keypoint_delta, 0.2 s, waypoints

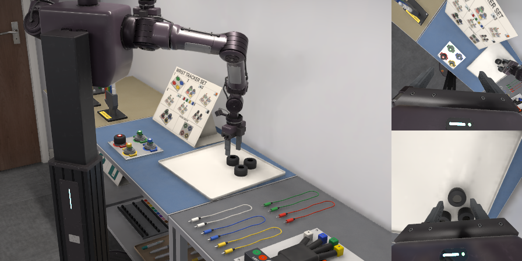R 157 902 1957, 0 100 0, 64 0 77, 65. L -207 469 2189, 0 100 0, 94 0 -34, 110. Base. Camera 971, 0 38 92, 100 0 0

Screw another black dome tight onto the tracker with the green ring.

R500503501504499496497499502 L500500500501500500501500500 B500500500
